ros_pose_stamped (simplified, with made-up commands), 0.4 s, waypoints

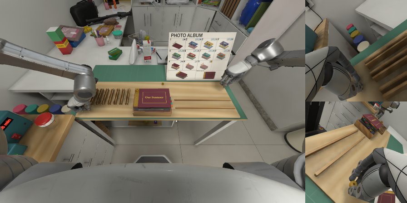R 586 -468 69, 0 0 -100, -20 98 -1, 9, tips 16 37 135, 26 62 135, 6 61 135, -11 44 64. L 431 385 24, 1 0 -100, 0 -100 0, 0, tips 17 -42 133, 18 -62 134, 7 -47 79, -11 -44 69. Base. Head 0 55. Camera 126 -2 538, 57 0 -82, 0 -100 0
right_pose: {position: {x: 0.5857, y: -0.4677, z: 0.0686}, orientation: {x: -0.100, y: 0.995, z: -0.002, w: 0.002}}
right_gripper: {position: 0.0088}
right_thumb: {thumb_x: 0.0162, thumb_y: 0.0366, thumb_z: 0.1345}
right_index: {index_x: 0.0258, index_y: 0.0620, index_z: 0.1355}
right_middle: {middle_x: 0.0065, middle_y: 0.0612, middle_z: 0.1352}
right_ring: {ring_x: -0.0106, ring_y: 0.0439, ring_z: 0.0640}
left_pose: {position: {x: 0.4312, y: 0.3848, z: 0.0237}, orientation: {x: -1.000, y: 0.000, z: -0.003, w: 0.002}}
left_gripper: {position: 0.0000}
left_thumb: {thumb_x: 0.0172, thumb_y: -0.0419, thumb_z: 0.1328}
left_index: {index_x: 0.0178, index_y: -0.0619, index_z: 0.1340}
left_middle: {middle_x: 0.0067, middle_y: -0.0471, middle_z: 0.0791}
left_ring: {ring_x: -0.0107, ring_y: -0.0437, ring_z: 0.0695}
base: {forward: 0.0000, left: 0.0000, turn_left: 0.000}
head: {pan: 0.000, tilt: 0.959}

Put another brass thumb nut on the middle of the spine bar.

right_pose: {position: {x: 0.5750, y: -0.4128, z: 0.1450}, orientation: {x: -0.104, y: 0.995, z: 0.002, w: -0.002}}
right_gripper: {position: 0.0000}
right_thumb: {thumb_x: 0.0162, thumb_y: 0.0481, thumb_z: 0.1310}
right_index: {index_x: 0.0249, index_y: 0.0556, index_z: 0.1335}
right_middle: {middle_x: 0.0065, middle_y: 0.0563, middle_z: 0.1332}
right_ring: {ring_x: -0.0106, ring_y: 0.0454, ring_z: 0.0606}
left_pose: {position: {x: 0.4304, y: 0.3845, z: 0.0183}, orientation: {x: -1.000, y: 0.000, z: 0.000, w: 0.000}}
left_gripper: {position: 0.0031}
left_thumb: {thumb_x: 0.0167, thumb_y: -0.0366, thumb_z: 0.1341}
left_index: {index_x: 0.0170, index_y: -0.0656, index_z: 0.1352}
left_ring: {ring_x: -0.0107, ring_y: -0.0437, ring_z: 0.0692}
head: {pan: -0.001, tilt: 0.958}
